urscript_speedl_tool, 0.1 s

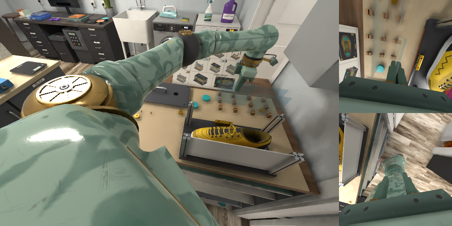R 242 225 -66, 0 100 -1, 39 0 -92, 38. L 317 383 482, 0 100 0, -27 0 -96, 2. Base. Head 57 49. Camera 1411, 0 76 65, 100 0 0

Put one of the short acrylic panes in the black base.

speedl(in_tool([0.000, 0.000, 0.000, 0.00, 0.00, 0.00]), a=5) # right
rq_move(167) # right
speedl(in_tool([-0.076, 0.112, -0.118, 0.02, 0.00, 0.73]), a=5) # left
rq_move(255) # left
set_base([0.000, 0.000, 0.00])
set_head([0.00, 0.00])
